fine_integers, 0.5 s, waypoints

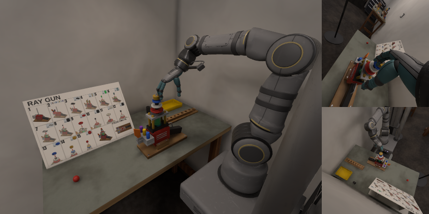R 375 64 268, 1 0 -100, 35 94 1, 65, tips 13 -2 105, 20 79 106, 6 72 105. Base. Camera -79 437 507, 73 -52 -45, -59 -80 -3
37470,6352,26801,5491,30811,69,6533,1284,-229,10468,1998,7925,10561,557,7203,10473,0,0,0

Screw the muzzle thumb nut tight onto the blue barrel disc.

40410,8198,26568,5417,30866,1,7344,1279,-217,10471,2008,7992,10553,587,8781,10493,-19,19,5
